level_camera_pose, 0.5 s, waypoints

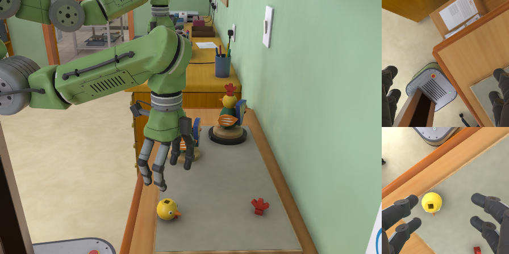R -44 391 599, 0 100 1, 53 -1 85, 72, tips 19 -45 147, 18 44 147, -18 45 147, -18 -44 147. L -100 298 1166, 0 100 0, 85 0 -53, 126, tips 18 74 147, 18 -74 147, -18 -74 147, -18 74 147. Base. Camera 492, 0 43 90, 100 -1 0
R489598400500600501553499585072t500500500i500500500m500500500r500500500 L475574542500600500585500447126t500500500i500500500m500500500r500500500 B500500500

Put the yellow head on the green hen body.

R488605391500600500547500589073m500501500
